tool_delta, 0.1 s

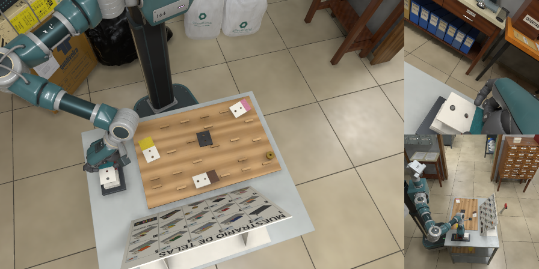R -287 875 283, 3 99 -14, -96 -1 -26, 28, tips 17 18 107, 16 77 108, 6 45 63, -10 43 56, -22 42 51. Base. Camera 946, 3 90 43, 100 -3 0

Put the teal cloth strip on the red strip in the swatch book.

R499500505500500500485t500511497i502488496m500500500r500500500l500500500 B500500500
